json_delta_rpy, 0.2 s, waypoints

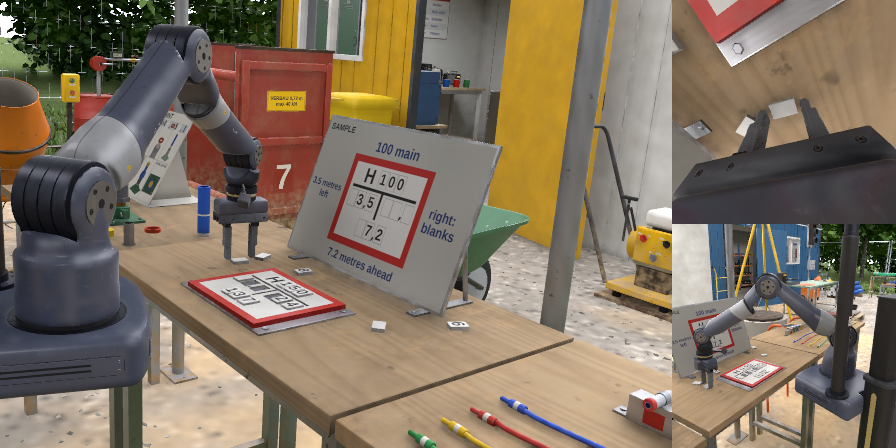R 415 455 24, 0 0 -100, -99 -14 0, 45. Base. Camera 70 -1060 486, 34 91 -24, 94 -34 6

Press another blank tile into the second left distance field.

{"arm": {"position": {"x": 0.6, "y": -0.4, "z": -5.8}, "rotation": {"roll": 0.0, "pitch": 0.0, "yaw": 0.1}}, "base": {"forward": 0.2, "left": 0.8, "turn_left": 0.0}}
